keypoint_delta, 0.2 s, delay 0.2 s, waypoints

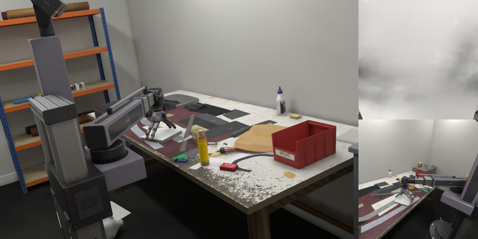R -195 654 1970, 0 100 0, 63 0 78, 126, tips 19 -101 127, 18 101 129, -18 102 129, -18 -102 129. Camera 667, -4 28 96, 99 14 0

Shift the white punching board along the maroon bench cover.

R500505500500500500500499500t499500500i500501500m500499501r500500500
